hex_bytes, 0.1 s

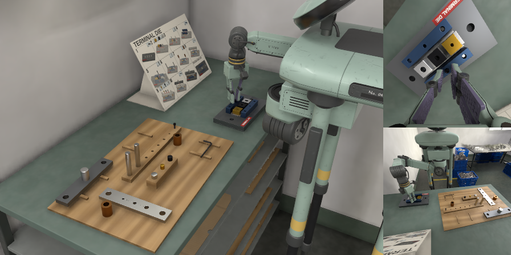R 177 792 1458, 1 100 0, -95 1 -31, 16. Base. Camera 1707, 0 54 84, 100 -1 0

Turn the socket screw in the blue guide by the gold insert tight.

8008008008027FE6B3DDA800800800
